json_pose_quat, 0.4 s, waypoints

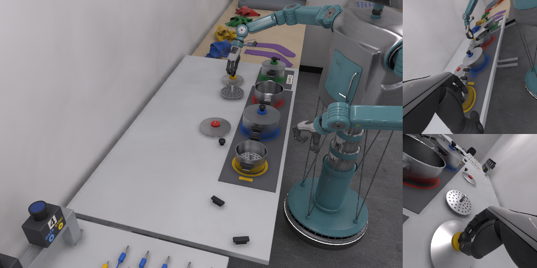R 436 -520 906, 0 0 -100, 74 68 0, 21, tips 15 28 124, 21 65 125, 4 62 125. L 441 297 1008, 0 0 -100, -35 94 0, 29, tips 16 -17 107, 16 -77 107, 6 -44 74. Base. Camera 1037 1154 1796, -19 -78 -60, -97 24 0
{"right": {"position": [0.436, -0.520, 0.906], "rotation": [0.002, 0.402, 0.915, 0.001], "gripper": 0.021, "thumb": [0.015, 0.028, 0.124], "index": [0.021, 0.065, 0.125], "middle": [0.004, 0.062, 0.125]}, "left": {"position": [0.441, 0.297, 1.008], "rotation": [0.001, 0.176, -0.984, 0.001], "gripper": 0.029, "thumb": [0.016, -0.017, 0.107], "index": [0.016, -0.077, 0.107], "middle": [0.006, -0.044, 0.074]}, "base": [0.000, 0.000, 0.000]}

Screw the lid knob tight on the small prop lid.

{"right": {"position": [0.436, -0.521, 0.901], "rotation": [-0.001, 0.507, 0.862, -0.003], "gripper": 0.006, "thumb": [0.017, 0.049, 0.117], "index": [0.020, 0.050, 0.120], "middle": [0.005, 0.054, 0.122]}, "left": {"thumb": [0.016, -0.016, 0.107], "index": [0.016, -0.078, 0.107]}}
